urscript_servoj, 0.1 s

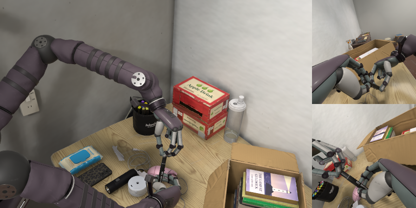R joints -36 67 -19 89 -67 -44 123, 620 288 177, -38 85 -36, 92 31 -23, 7, tips 14 31 140, 23 53 140, 6 53 140, -9 37 58, -23 36 52. L joints 69 39 72 95 -22 40 -21, 624 329 254, -2 -41 -91, -92 36 -14, 2, tips 15 -33 139, 23 -46 139, 6 -54 139, -9 -36 58, -23 -35 52. Torso joints 519. Camera 721 -444 1016, -13 80 -58, 98 17 1
servoj([-0.6315, 1.1661, -0.3234, 1.5571, -1.1774, -0.7758, 2.1424]) # right
rq_move(238) # right
set_thumb([0.014, 0.031, 0.140]) # right
set_index([0.023, 0.053, 0.140]) # right
set_middle([0.006, 0.053, 0.140]) # right
set_ring([-0.009, 0.037, 0.058]) # right
set_little([-0.023, 0.036, 0.052]) # right
servoj([1.1985, 0.6807, 1.2552, 1.6584, -0.3777, 0.6925, -0.3584]) # left
rq_move(251) # left
set_thumb([0.015, -0.033, 0.139]) # left
set_index([0.023, -0.046, 0.139]) # left
set_middle([0.006, -0.054, 0.139]) # left
set_ring([-0.009, -0.036, 0.058]) # left
set_little([-0.023, -0.035, 0.052]) # left
set_torso([0.519])

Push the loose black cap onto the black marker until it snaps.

servoj([-0.6364, 1.1601, -0.3197, 1.5508, -1.1772, -0.7788, 2.1474]) # right
rq_move(255) # right
set_thumb([0.018, 0.061, 0.128]) # right
set_index([0.021, 0.038, 0.133]) # right
set_middle([0.006, 0.040, 0.133]) # right
set_little([-0.023, 0.035, 0.052]) # right
servoj([1.1955, 0.6874, 1.2447, 1.6732, -0.3802, 0.6804, -0.3585]) # left
rq_move(255) # left
set_thumb([0.017, -0.056, 0.130]) # left
set_index([0.021, -0.037, 0.134]) # left
set_middle([0.006, -0.040, 0.133]) # left
